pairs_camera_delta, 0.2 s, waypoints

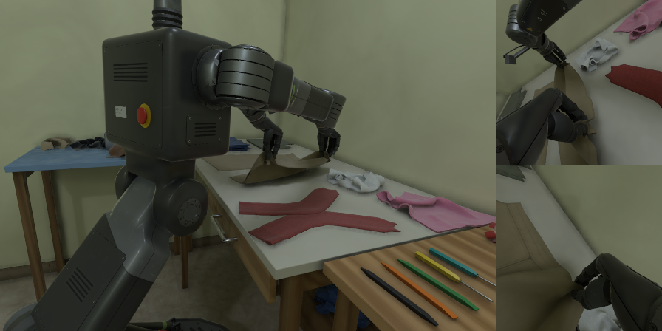R 322 -50 1199, -4 97 26, 68 -16 72, 1, tips 15 36 125, 20 51 126, 5 52 125, -12 47 121, -27 49 109. L 81 -37 986, -3 96 26, -81 13 -58, 2, tips 15 -36 125, 22 -52 126, 5 -53 126, -13 -48 123, -28 -49 109. Base. Camera 1139, 4 -96 -26

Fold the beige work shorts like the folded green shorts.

R: position x=-5 y=-14 z=+6 rotation rx=+0.1 ry=+0.7 rz=-0.3 grip=-1 thumb thumb_x=+5 thumb_y=+35 thumb_z=-17 index index_x=+0 index_y=-19 index_z=-9 middle middle_x=+0 middle_y=-9 middle_z=-5 ring ring_x=+0 ring_y=+0 ring_z=+0 little little_x=+0 little_y=+0 little_z=+0 | L: position x=-10 y=-19 z=+14 rotation rx=+0.1 ry=-0.1 rz=+0.1 grip=-2 thumb thumb_x=+4 thumb_y=-37 thumb_z=-18 index index_x=-3 index_y=+20 index_z=-10 middle middle_x=+0 middle_y=+11 middle_z=-5 ring ring_x=+0 ring_y=+1 ring_z=-1 little little_x=+0 little_y=+0 little_z=+0 | base forward=+0 left=+0 turn_left=+0.0
